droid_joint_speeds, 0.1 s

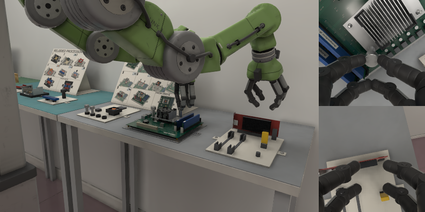R joints 18 -14 59 67 150 105 -130, 569 -337 1020, 42 -7 -90, -17 -99 0, 30, tips 18 -23 147, 18 23 147, -18 23 147, -18 -23 147. L joints -25 31 12 60 139 122 32, 578 -42 958, 5 -4 -100, 67 75 0, 13, tips 19 14 146, 18 -16 146, -18 -5 142, -18 5 142. Torso joints 838. Base. Camera -232 -488 1192, 79 56 -25, 58 -82 1

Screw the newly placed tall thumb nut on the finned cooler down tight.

[0.00, 0.01, 0.00, -0.01, 0.00, 0.00, 0.00, 0.76, 0.000, 0.000, 0.000, 0.000, 0.000, 0.000, 0.000, 0.000, 0.000, 0.000, 0.000, 0.000, 0.01, -0.09, 0.21, -0.16, 0.06, 0.10, -2.28, 1.00, 0.008, 0.014, 0.003, 0.000, -0.010, 0.010, 0.000, -0.011, 0.011, 0.000, 0.010, 0.000, 0.000, 0.000, 0.000, 0.00]
